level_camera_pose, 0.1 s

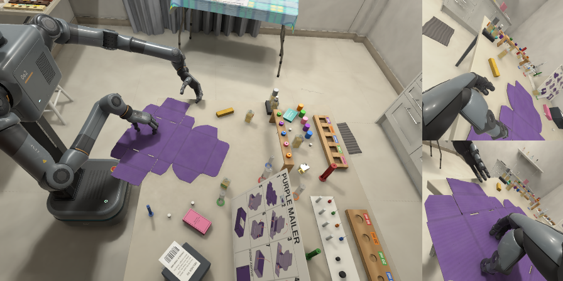R -261 923 753, 3 100 -1, 99 -3 13, 55, tips 17 11 123, 27 82 124, 6 83 124, -16 84 121. L -53 875 947, -10 23 -97, -90 -44 -1, 81, tips 17 2 124, 28 -95 125, 6 -96 124, -17 -97 121. Base. Camera 941, 5 80 60, 100 -6 0
R435731438503600499599497513055t500500500i500500500m500500500r500500500 L487719487490523403410456499081t500500500i500500500m500500500r500500500 B500500500

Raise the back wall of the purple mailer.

R435732438502600498599498513055t500501500 Lr500502500
